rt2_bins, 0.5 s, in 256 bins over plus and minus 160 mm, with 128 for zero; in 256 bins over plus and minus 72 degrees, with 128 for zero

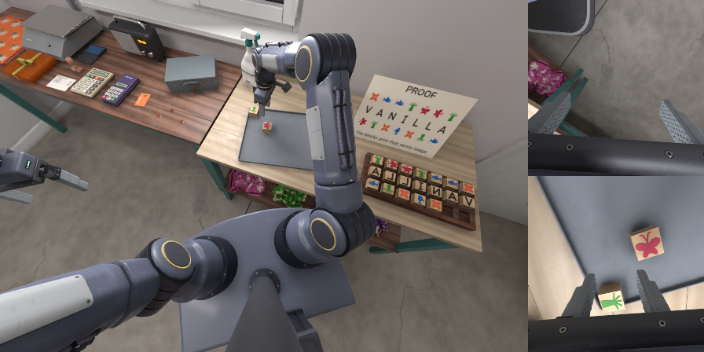R 607 -167 75, 0 0 -100, -80 60 0, 49. L 289 412 294, 0 0 -100, 0 100 0, 110. Base. Head -14 66. Camera 30 -14 709, 39 -10 -91, -25 -97 0

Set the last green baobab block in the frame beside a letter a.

0 158 155 114 129 128 140 141 128 128 128 128 128 128 0 128 128 128 128 128
